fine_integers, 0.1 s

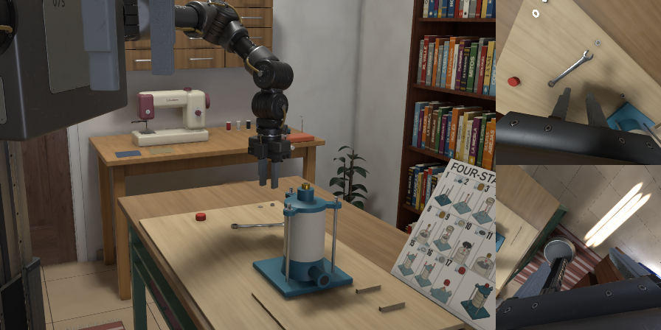R 425 -434 537, 0 0 -100, 0 -100 0, 110. L 366 520 150, 0 0 -100, 88 -48 0, 30. Base. Camera 622 -880 579, -21 94 -26, 98 22 0
42475,-43439,53684,-31404,2,-12,11000,36618,51975,14964,27025,15940,-19,2960,0,0,0

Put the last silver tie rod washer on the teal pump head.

42518,-43450,53652,-31408,2,-17,11000,34974,57344,12680,27886,14382,-25,2960,-12,8,1
